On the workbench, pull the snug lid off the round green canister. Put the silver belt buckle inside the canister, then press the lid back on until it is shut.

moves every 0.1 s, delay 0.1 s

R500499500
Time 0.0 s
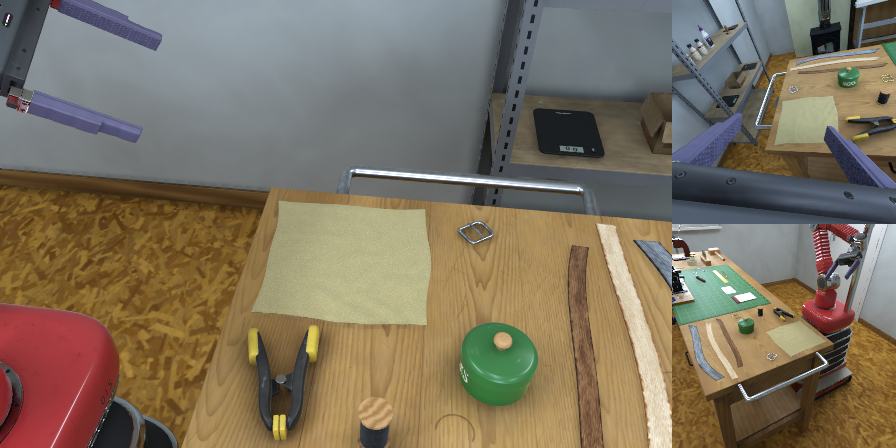C542 R440600420584552516495537407128

R503500499501501500500
R507500496503504501494
R514502492507508501500
R523504487511512502488
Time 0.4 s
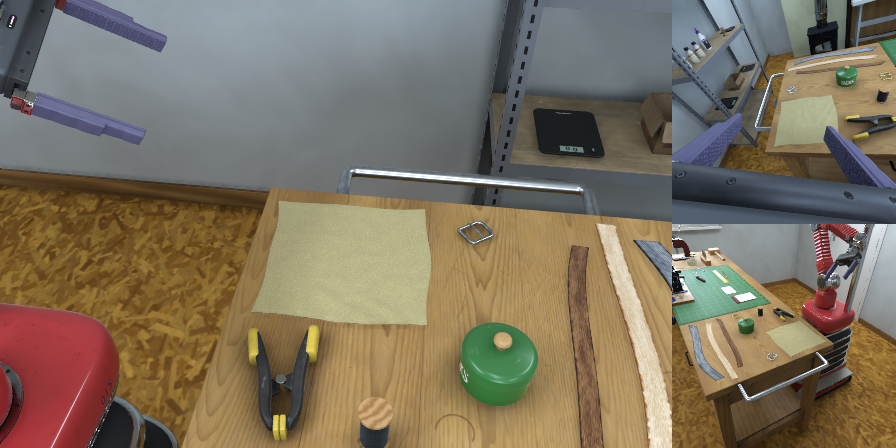C542 R442600419584553515491540409122

R533507481516517503500
R541508477519522504492
R545510475522525504500
R547511474523526504493
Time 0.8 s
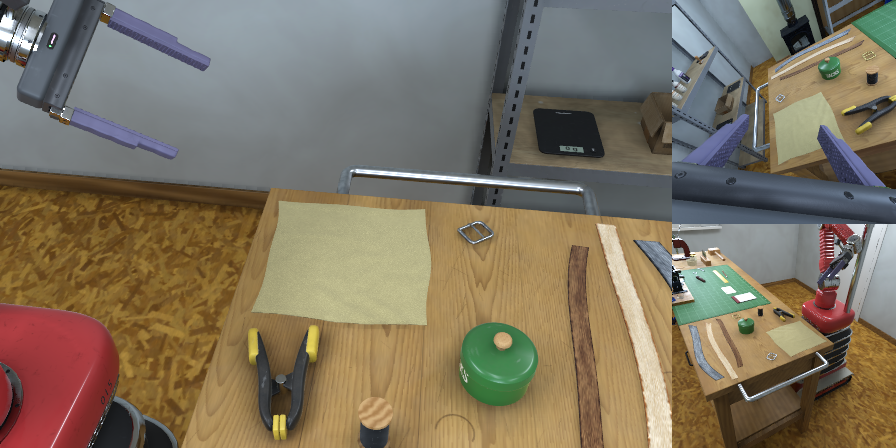C542 R456604411584554505467558426107

R547511473523526504500
R547512474523526505492
R547513474523526505500
R547514474522526504493
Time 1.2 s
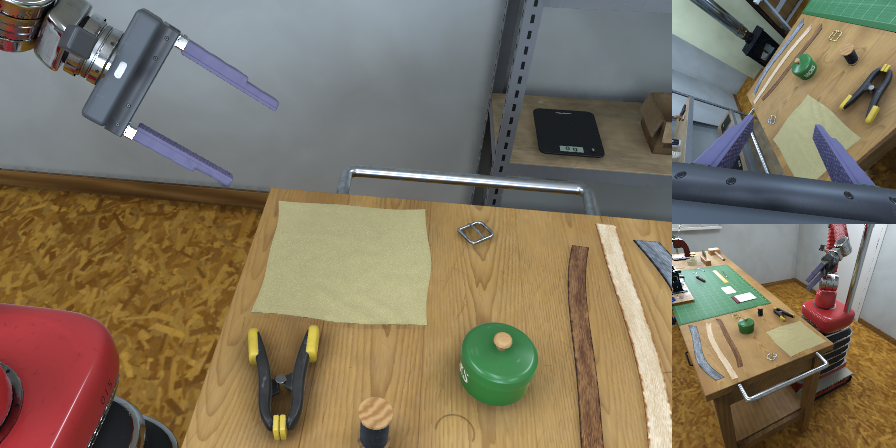C542 R475609400580560494442573465092

R546515475522526504500
R546516475523526504493
R546516475523526504500
R546517476522526504492
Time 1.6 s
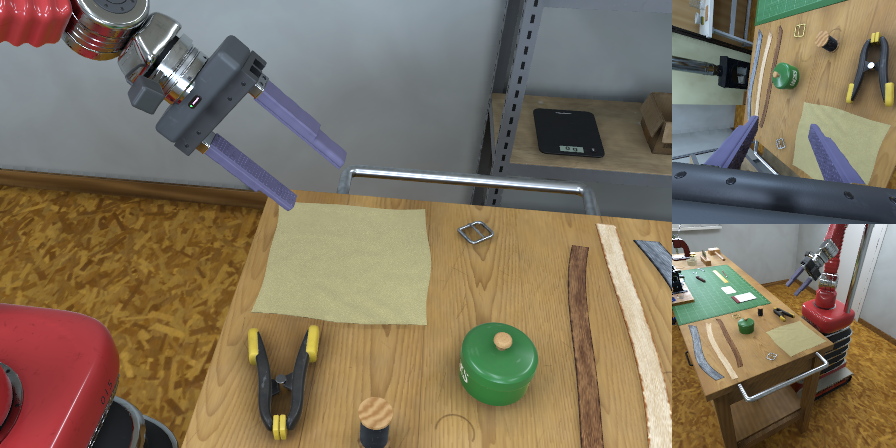C542 R494616390572568486433573512078

R546517477522526504500
R546518477523525504493
R545518477523525504500
R545519477522525504493
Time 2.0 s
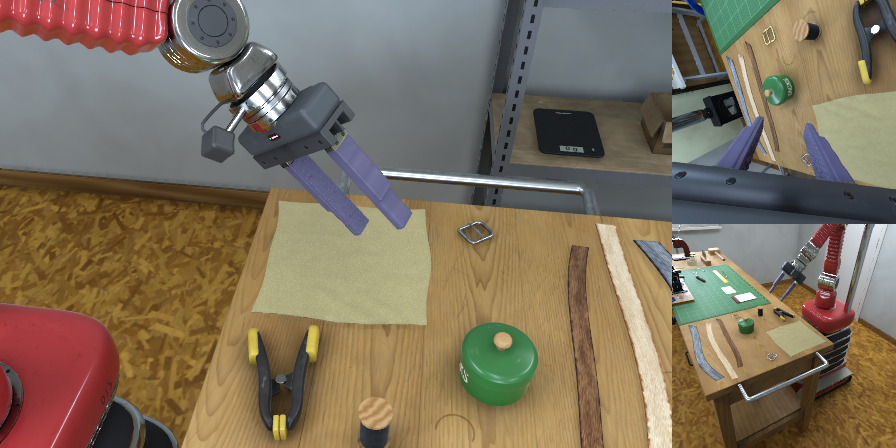C542 R513623380562577486441558557062

R545519478522525504500
R544520478522525504493
R544520479521525504500
R544520480521524504495
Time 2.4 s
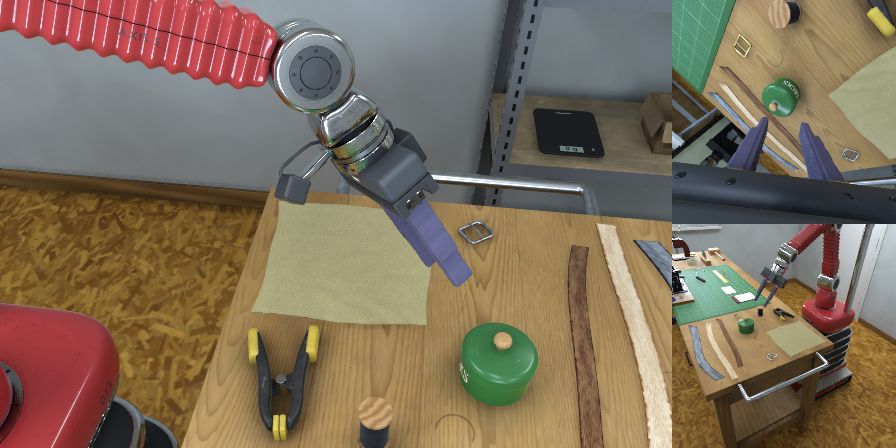C542 R531632371552585491465531588048

R540518482519522503500
R534515484517519502500
R524511489512514502500
R516507492508509501500
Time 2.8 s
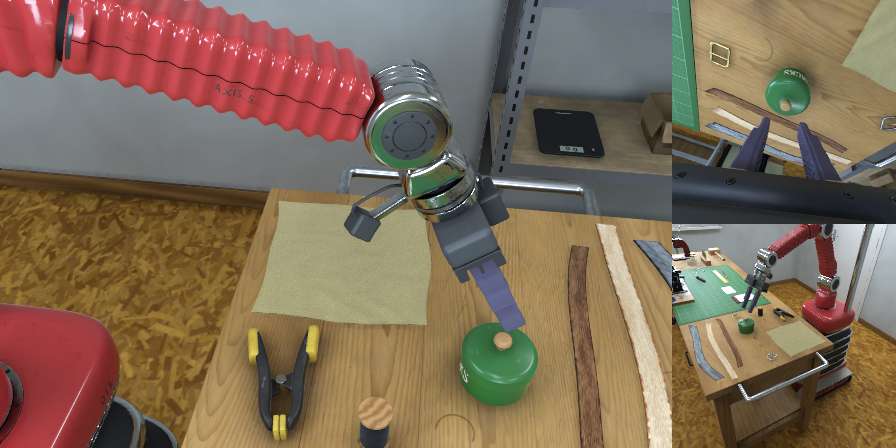C542 R546639364546589499492505600043

R508502496504505500500
R503500498
hold
hold
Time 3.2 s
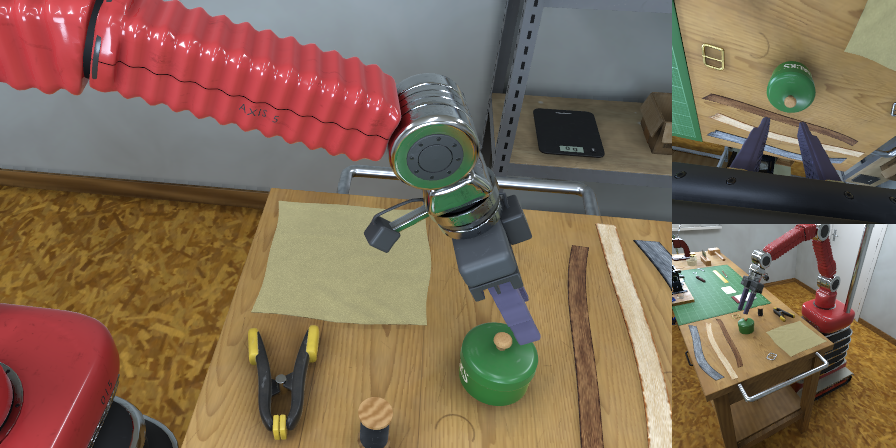C542 R550641362545589501499500600043

hold
hold
hold
R499497500
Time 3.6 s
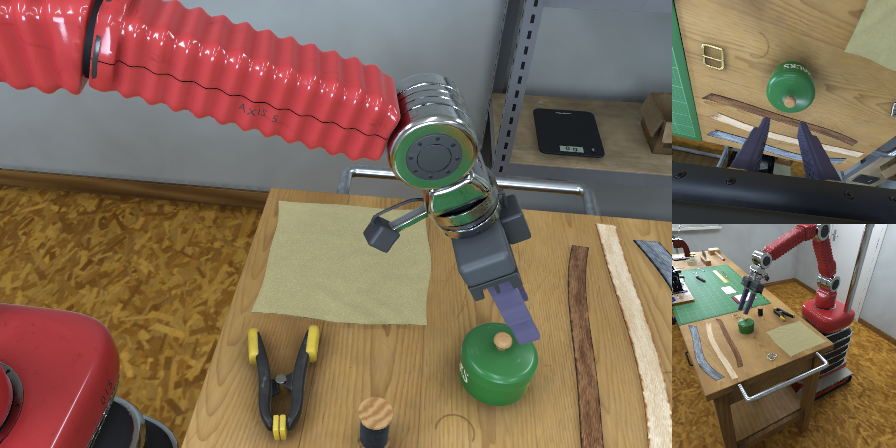C542 R550641362545589501498500600043

hold
hold
hold
R499503501
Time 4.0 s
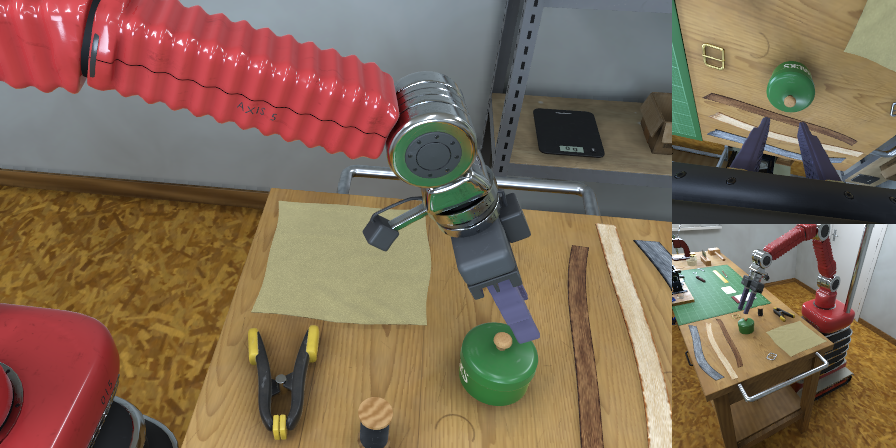C542 R549641362545589501498500600043

R498507501500500500497
R497515503500499500500
R496520504
R496523504
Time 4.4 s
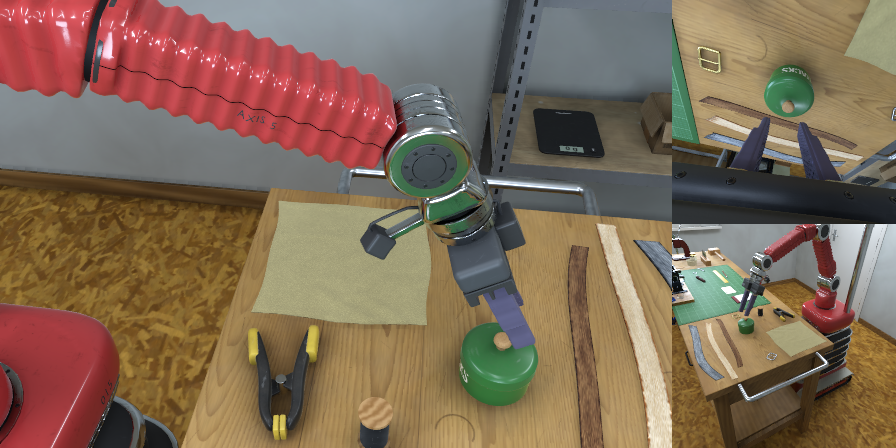C542 R549645363545589501498500600043

R497519502500500500495
R498515501
R499510500
R500505500
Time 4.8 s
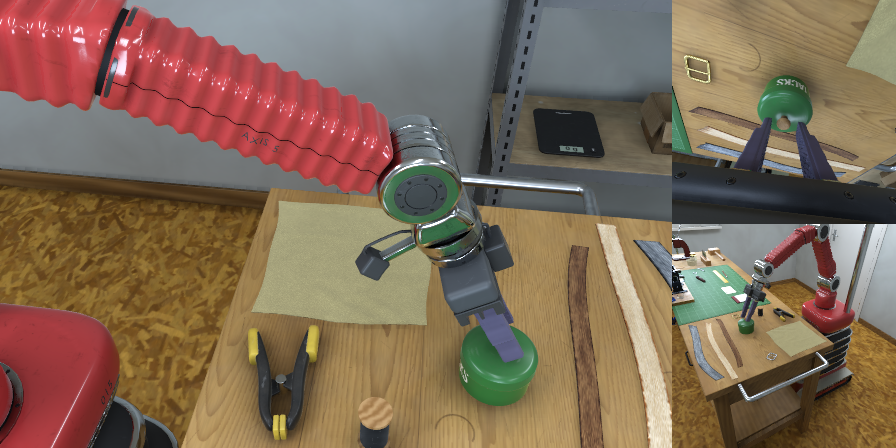C542 R548653364545589501498500600038

hold
hold
R499498500500500500462
hold
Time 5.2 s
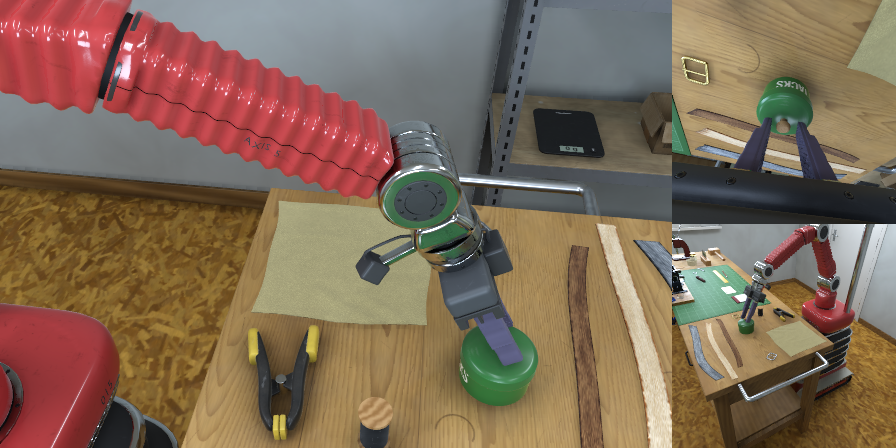C542 R548654364545589501498500600038

hold
R500499500
hold
hold
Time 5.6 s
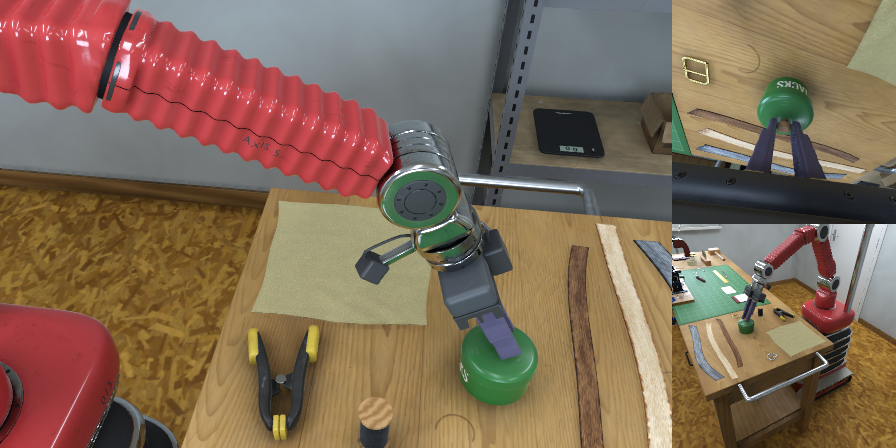C542 R548654364545589501498500600021

hold
hold
hold
hold
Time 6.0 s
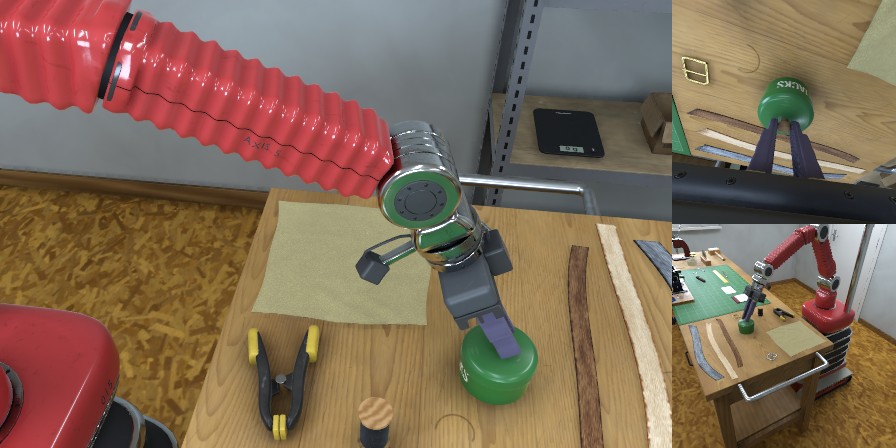C542 R548654364545589501498500600020

R500495500
R499490500
R499485500
R500483500
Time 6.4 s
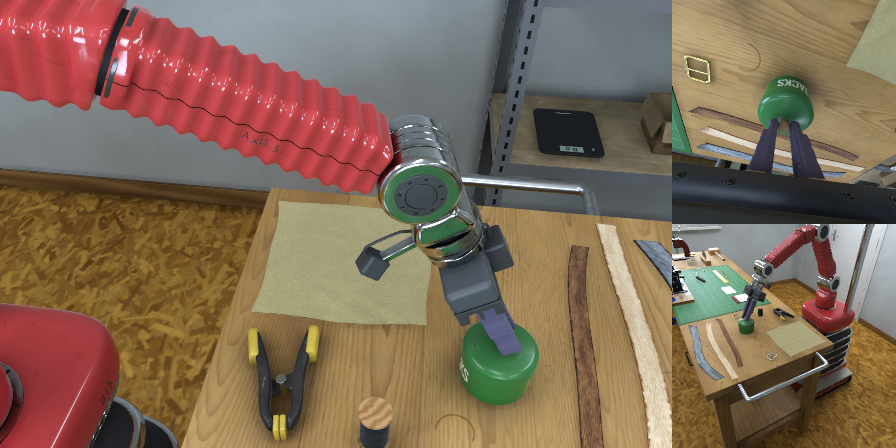C542 R548652364545589501498500600020

R500483500
R500485500
R499490500
hold
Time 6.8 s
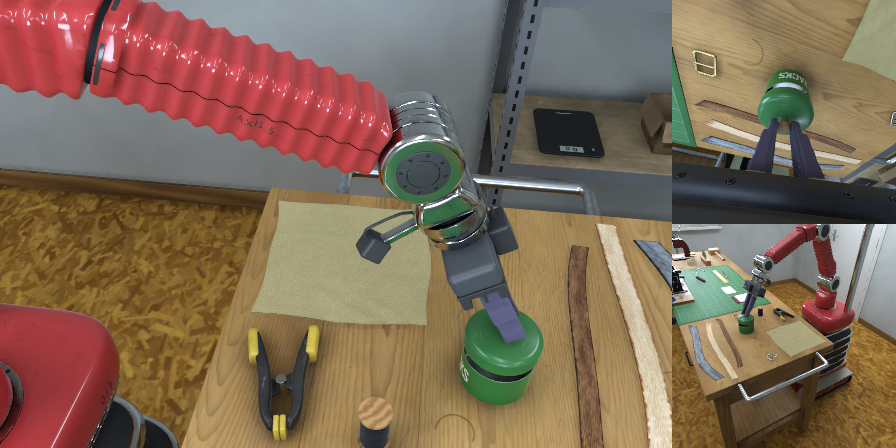C542 R548646364545589501498500600020

hold
hold
hold
R500494500
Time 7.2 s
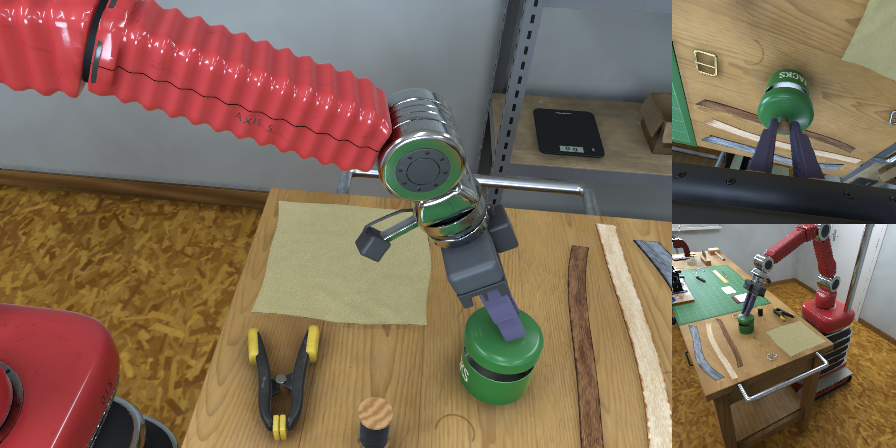C542 R548646364545589501498500600020

R498489500500499500500
R489484502
R477484504500498500500
R463491507500497500500
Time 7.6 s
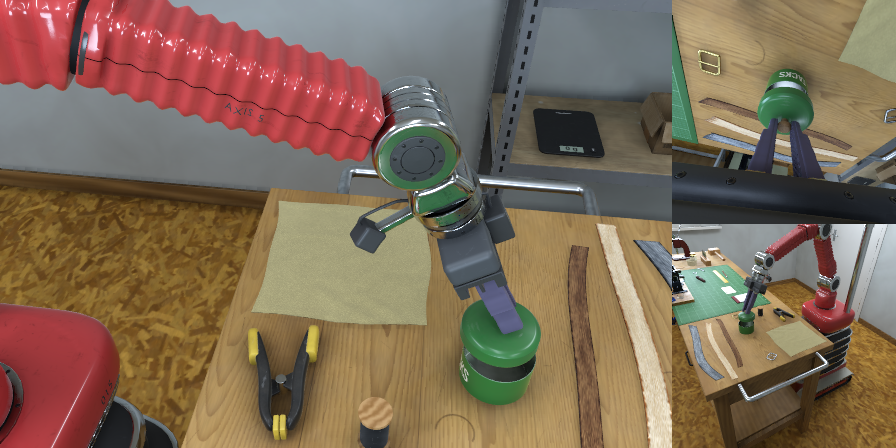C542 R545641364545589501497500600020

R454501509500496500500
R455511509500496500500
R462516507500496501500
R473520505
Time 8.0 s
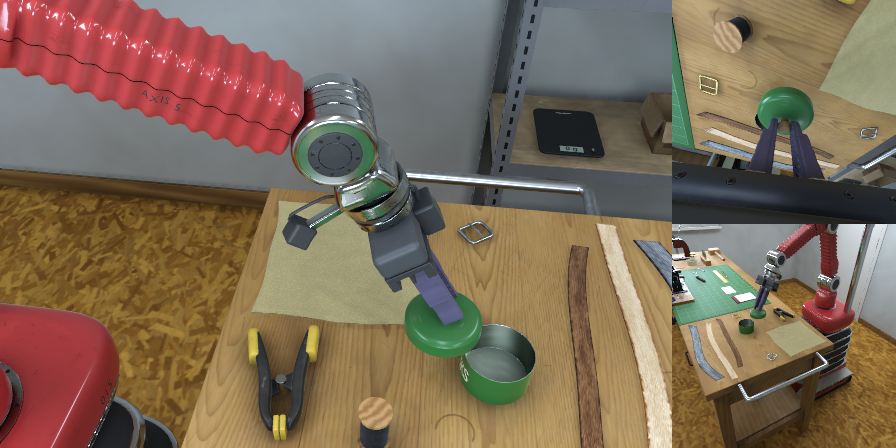C542 R528643368546589504491501600020

R481521504
R488523502
R492524501
R496526501
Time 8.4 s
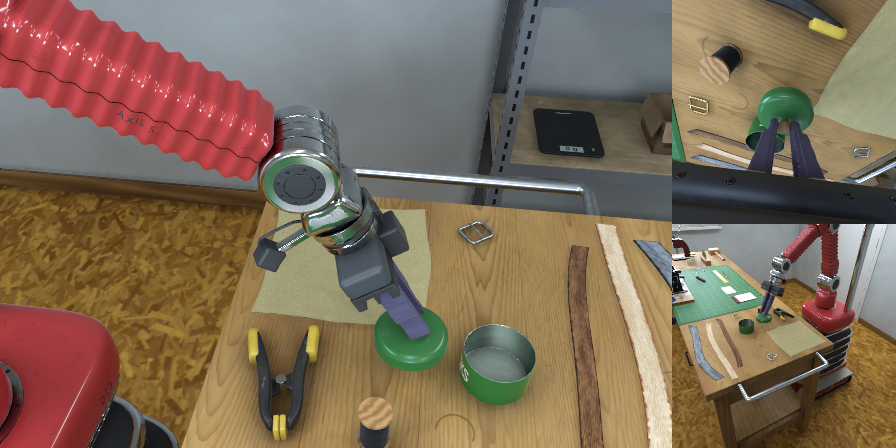C542 R521652369545589504490500599020

R498525501
R499520500
R500513500500499500520
hold
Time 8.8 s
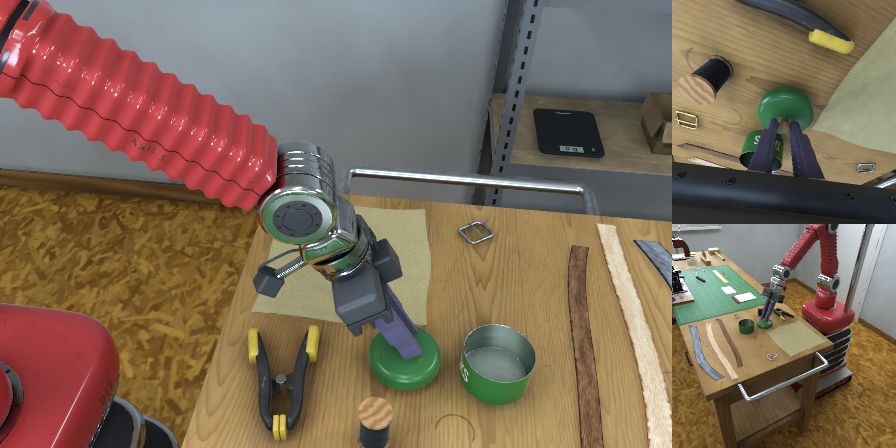C542 R520662369545589504490500599020

R500501500
hold
hold
hold
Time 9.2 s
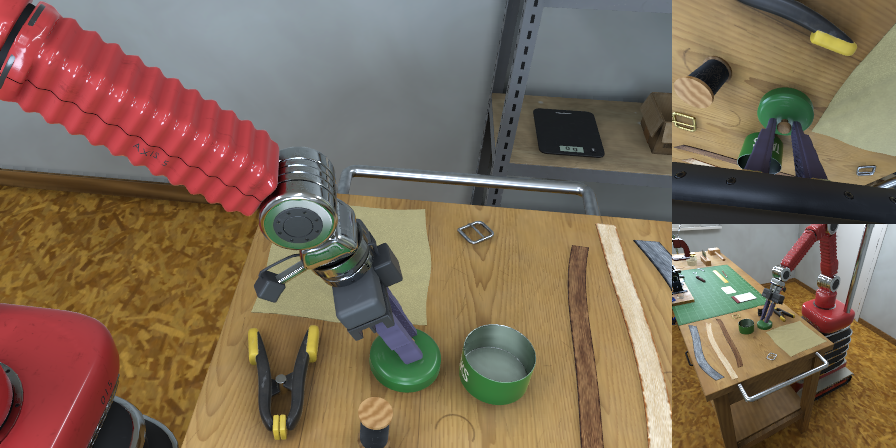C542 R520663369545589505489500599028

hold
hold
hold
hold
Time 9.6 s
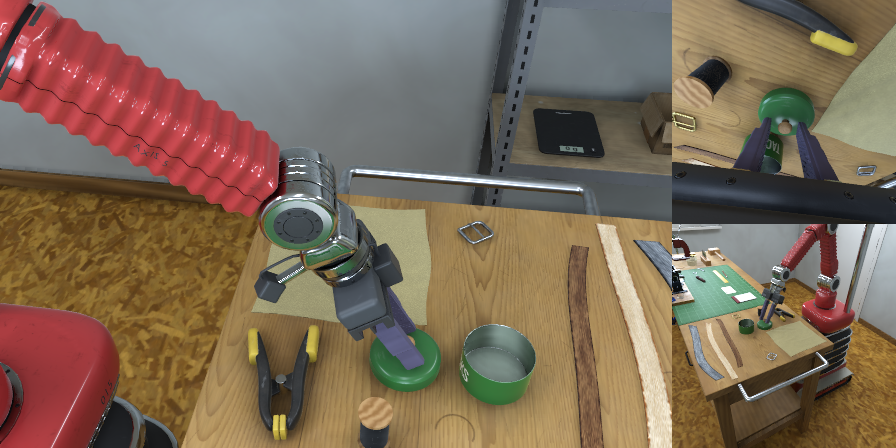C542 R520663369545589505489500599040

R499494500
R500487500
R501475501
R503468504500500500503
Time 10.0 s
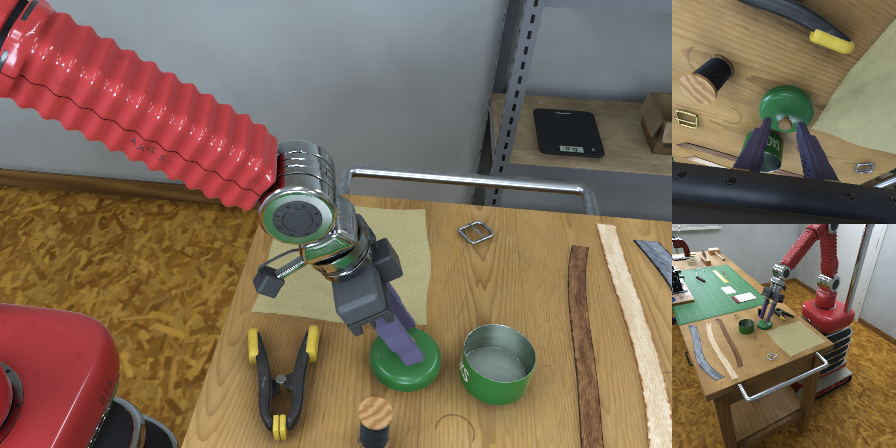C542 R520660369545589505489500599040

R510471519500497499500
R519482536501493499506
R524495547501491500500
R526504550500491500508
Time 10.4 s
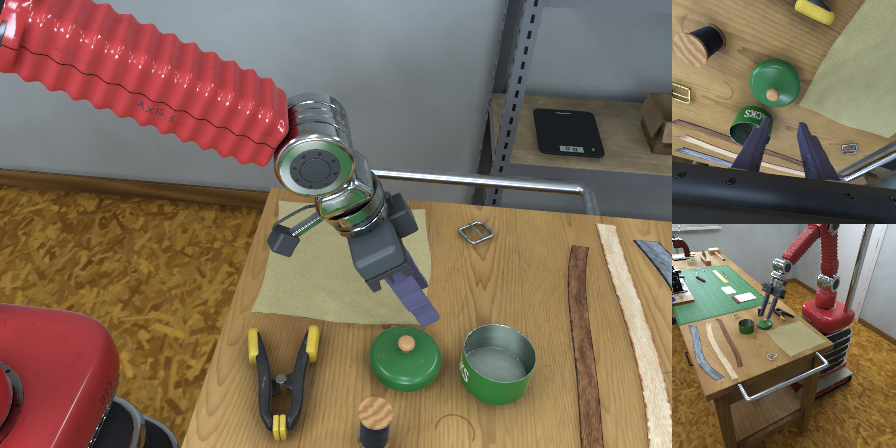C542 R526651379545589508483500599046

R527508551500491499500
R527509551501490499503
R526509551501490499500
R526509551501491499503
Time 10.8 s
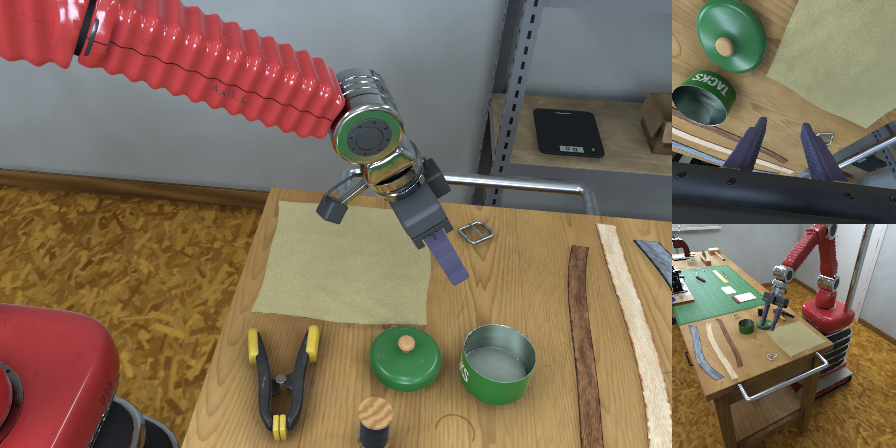C542 R536654399543589513470500595053

R526509551501491499500
R526509549501491499500
R523508543500492499500
R518506536500493499503
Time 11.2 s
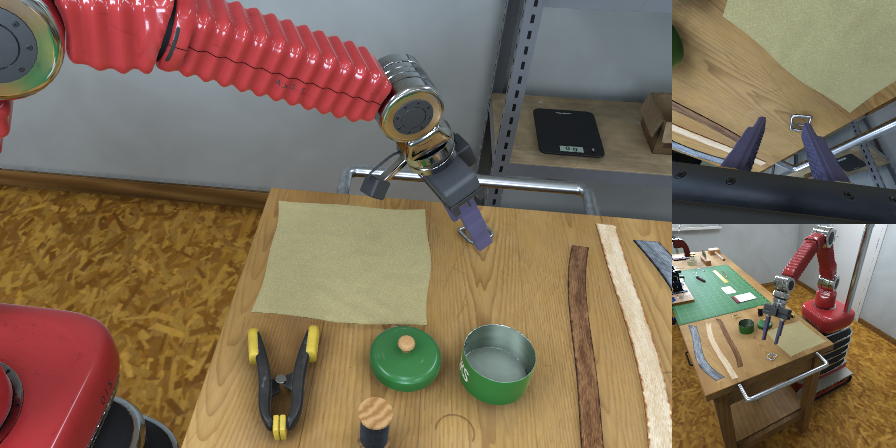C542 R547659420542589519459500591056

R513503525501495499500
R508501515501497499500
R504500506
R501499503
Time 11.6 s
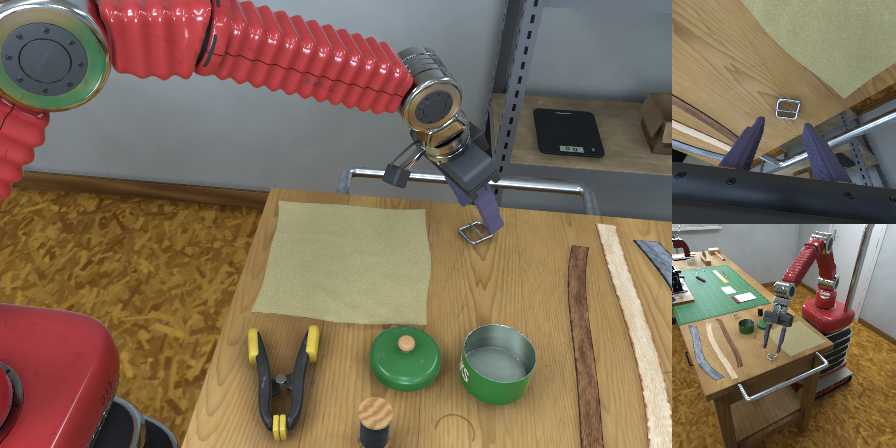C542 R552660429541589522453500588059

hold
hold
R499503500500499500500
R499508500500499500497
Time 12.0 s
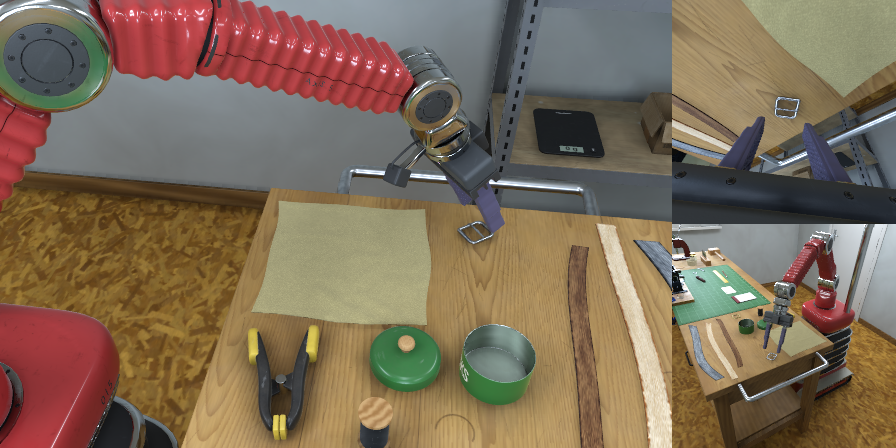C542 R552660429541588522453500588059

R499515501
R499518502500499500500
R499516501
R499511500
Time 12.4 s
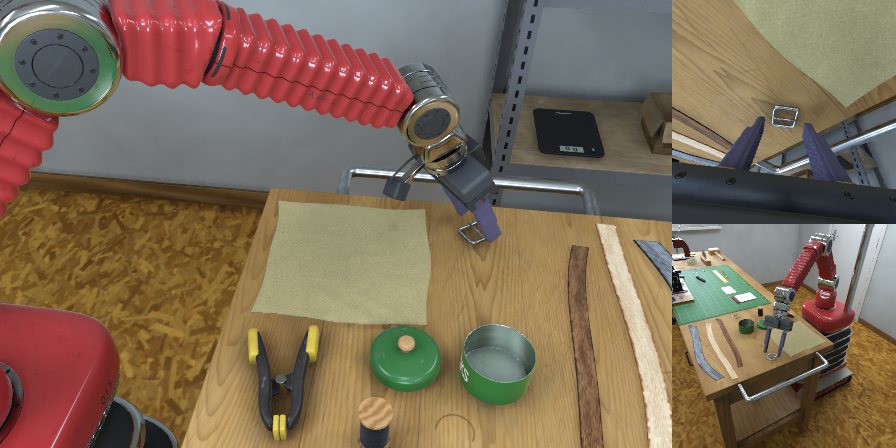C542 R552667430541589522452500588058

R499506500
hold
hold
R500498500500500500460
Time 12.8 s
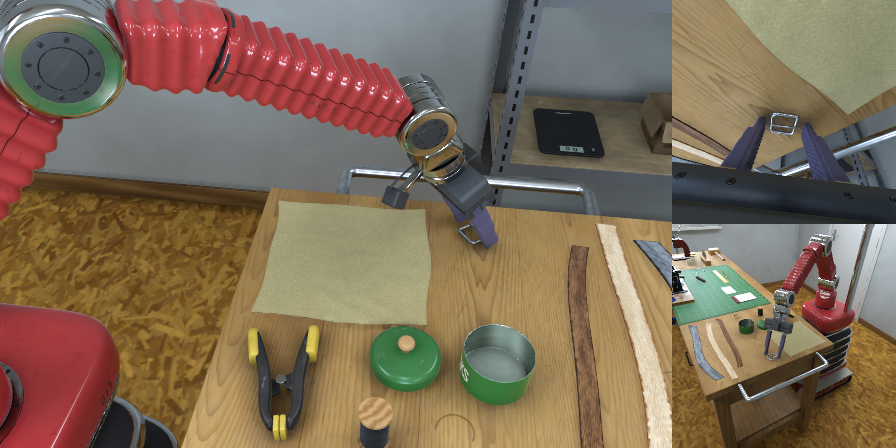C542 R552670430541588522452500587056

R500498500500500500460
R500499500500500500460
R499499500500500500490
R499499500500500500490
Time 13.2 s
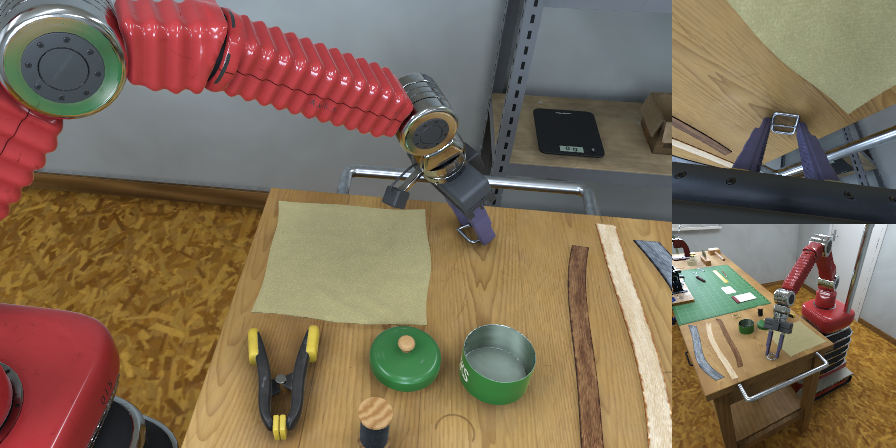C542 R552669430541588523452500587040

R500499500500500500490
R500499500
hold
hold
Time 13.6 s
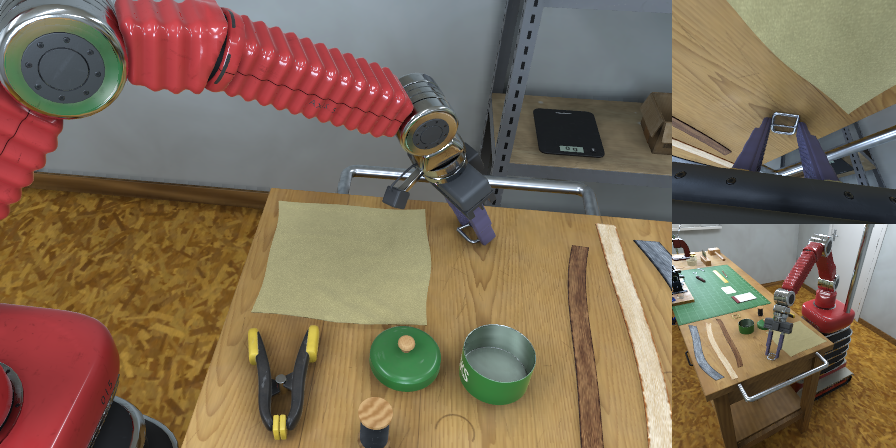C542 R552669430541588523452500587040

hold
hold
R499494500
R499489498499501501500
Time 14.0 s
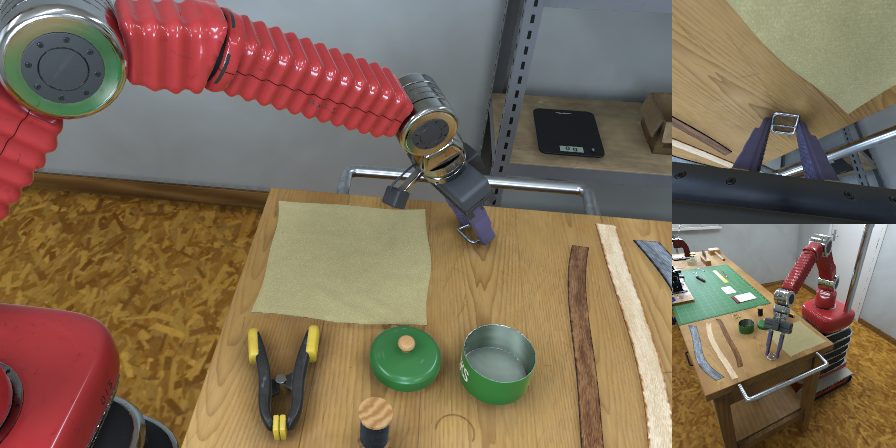C542 R552669430541588523452500587040

R499481490499502503500
R499477481498502505500
R498477468497503507500
R496483459495504510500
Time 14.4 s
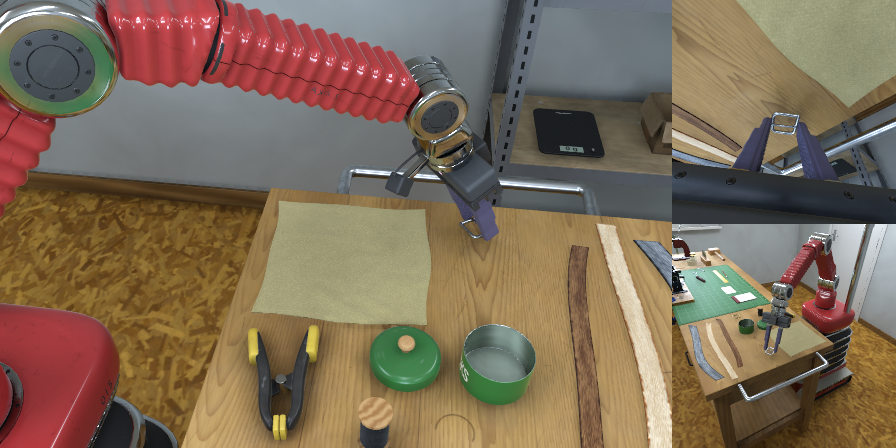C542 R551662425537591520454499589040

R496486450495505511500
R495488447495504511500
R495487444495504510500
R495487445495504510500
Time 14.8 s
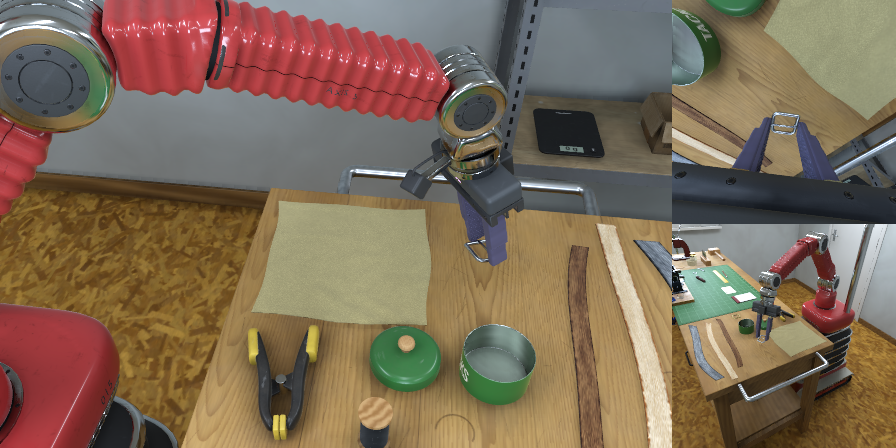C542 R549657404524596512459499591040

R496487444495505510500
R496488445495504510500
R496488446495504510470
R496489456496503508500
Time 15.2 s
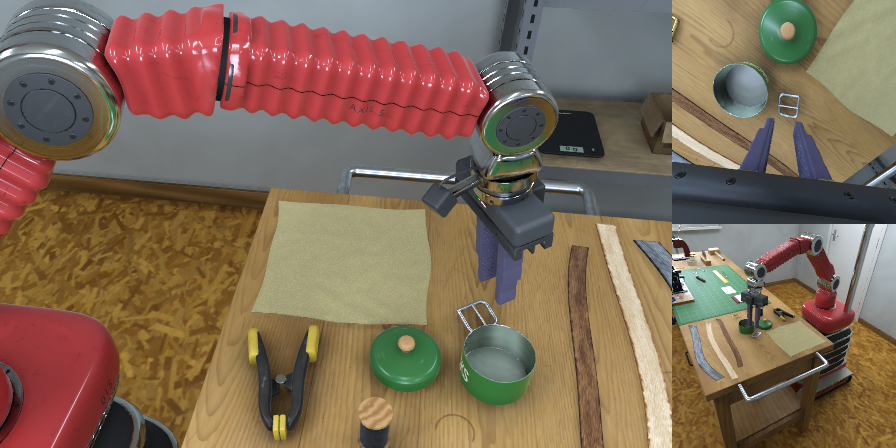C542 R548652382511599505464499593030

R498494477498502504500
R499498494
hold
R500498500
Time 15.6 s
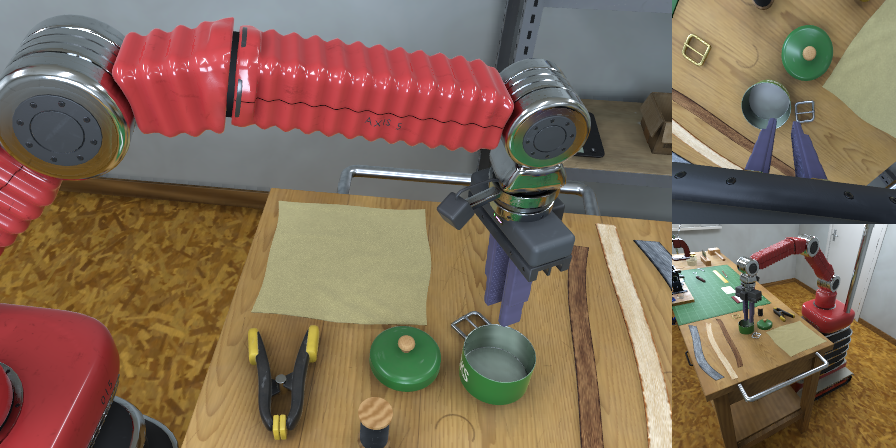C542 R547650373506600503467500594019

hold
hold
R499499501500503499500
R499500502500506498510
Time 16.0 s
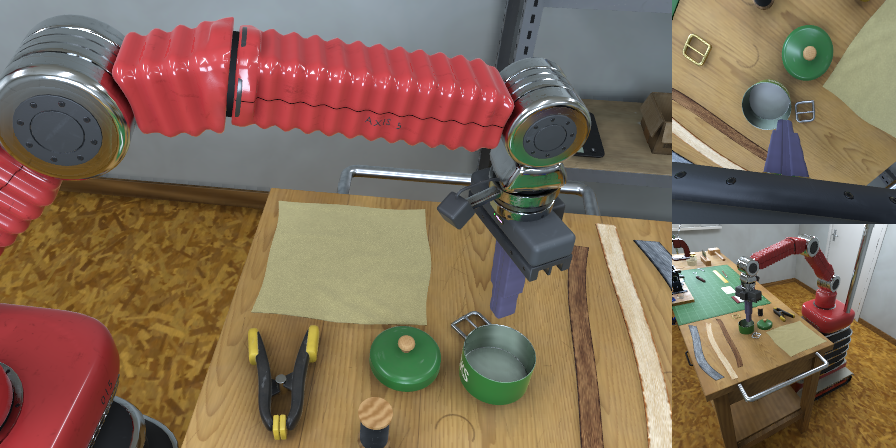C542 R547650373506600502467500594000

R499500504499511496500
R499500505498517495520
R498500507498523493500
R497501507497527491522
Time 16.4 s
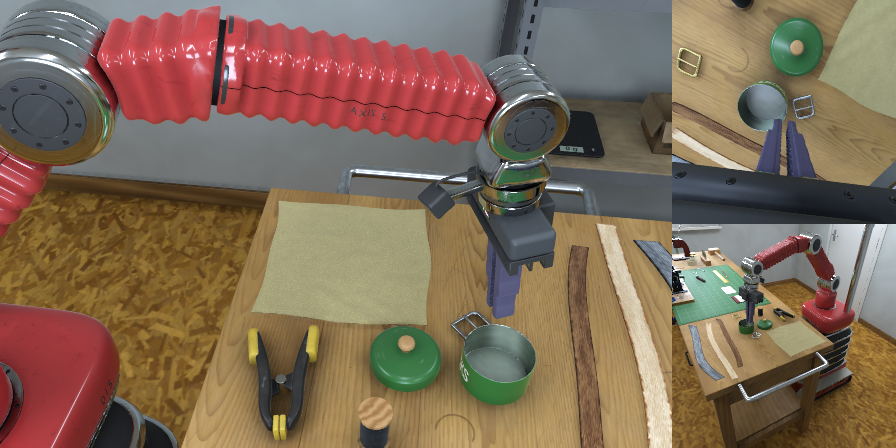C542 R547651375511599499485503599013

R497501508497529490500
R497501508497530490515
R498501507497530490500
R497502506497530491513
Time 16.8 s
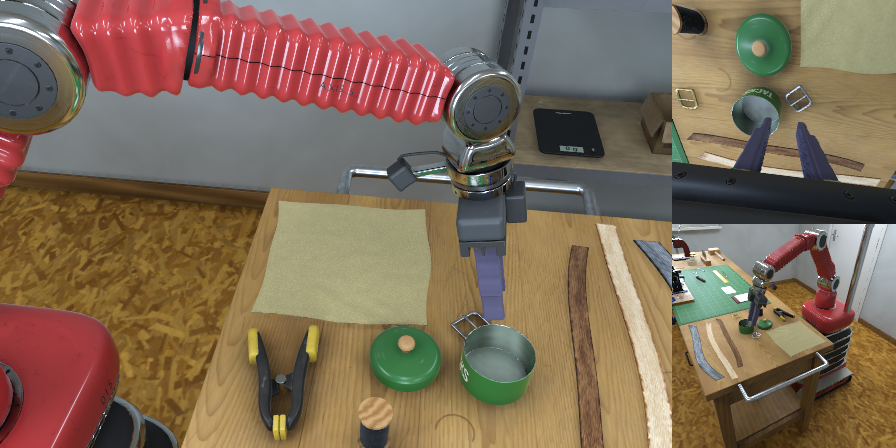C542 R546652378522597487527506596041

R497502504497530491500
R497502504497530490512
R497502503497530490500
R497503504497528491504
